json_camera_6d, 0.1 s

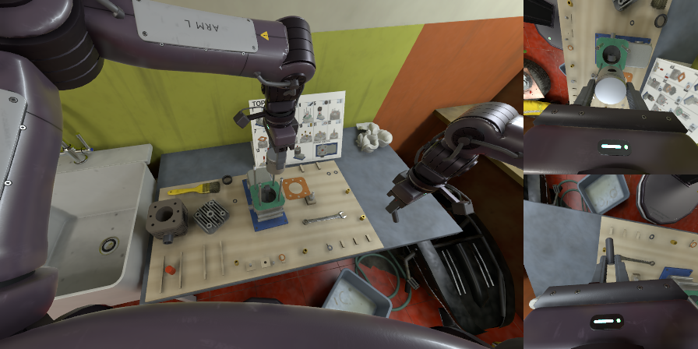R 378 93 563, 0 61 79, -90 35 -27, 14. L 40 -49 541, 1 62 79, -25 -76 60, 56. Base. Head 3 52. Camera 1495, 0 -61 -79
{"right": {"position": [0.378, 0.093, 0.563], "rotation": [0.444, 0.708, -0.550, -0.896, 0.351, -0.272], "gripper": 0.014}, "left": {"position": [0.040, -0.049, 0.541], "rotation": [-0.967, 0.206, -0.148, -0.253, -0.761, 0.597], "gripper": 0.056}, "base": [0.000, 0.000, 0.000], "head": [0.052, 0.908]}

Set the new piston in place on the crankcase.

{"right": {"position": [0.377, 0.093, 0.562], "rotation": [0.444, 0.707, -0.550, -0.896, 0.351, -0.271], "gripper": 0.000}, "left": {"position": [0.021, -0.040, 0.544], "rotation": [-0.965, 0.206, -0.161, -0.262, -0.759, 0.595], "gripper": 0.046}, "base": [0.000, 0.000, 0.000], "head": [0.051, 0.908]}
